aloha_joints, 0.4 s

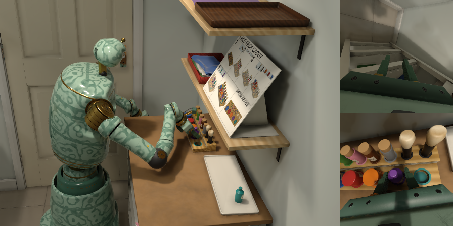R joints 69 23 -59 112 59 -110 -88, 609 -64 827, 66 12 -74, 16 -99 -2, 42. L joints -11 54 -14 127 28 -64 -24, 410 333 622, 57 0 -83, 83 0 57, 35. Torso joints 174. Base. Camera 154 -1751 1896, 16 86 -48, 99 -16 4
[-0.184, 0.942, -0.248, 2.220, 0.489, -1.109, -0.426, 0.32, 1.205, 0.400, -1.031, 1.947, 1.038, -1.916, -1.541, 0.38, 0.174, 0.000, 0.000, 0.000]

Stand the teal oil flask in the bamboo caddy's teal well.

[-0.184, 0.942, -0.249, 2.220, 0.489, -1.109, -0.426, 0.32, 1.211, 0.411, -1.018, 2.009, 1.095, -1.995, -1.486, 0.38, 0.174, 0.000, 0.000, 0.000]
